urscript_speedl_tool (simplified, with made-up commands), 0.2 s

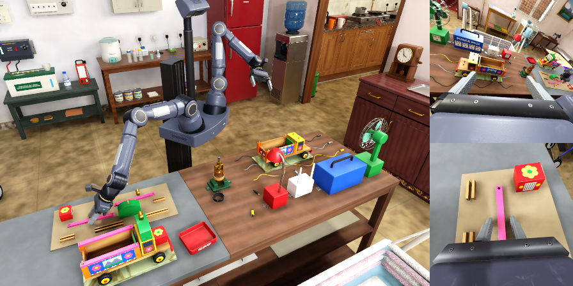R -563 970 913, -60 76 -23, -36 0 93, 38. L 289 637 1674, 12 40 -91, -92 -31 -25, 110. Base. Camera 995, 0 53 85, 100 0 0

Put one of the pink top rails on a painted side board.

right: speedl(in_tool([0.000, 0.000, 0.000, 0.00, 0.00, 0.00]), a=5)
right: rq_move(255)
left: speedl(in_tool([0.000, 0.000, 0.000, 0.00, 0.00, 0.00]), a=5)
left: rq_move(0)
set_base([0.000, 0.000, 0.00])
